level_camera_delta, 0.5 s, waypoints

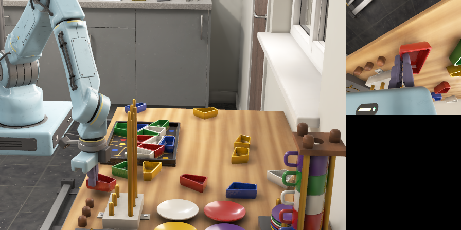R -195 637 1331, 0 100 0, 31 0 95, 3. Base. Camera 678, 0 33 95, 100 -1 0

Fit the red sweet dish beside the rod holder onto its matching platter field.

R520470540499500500497 B500500500
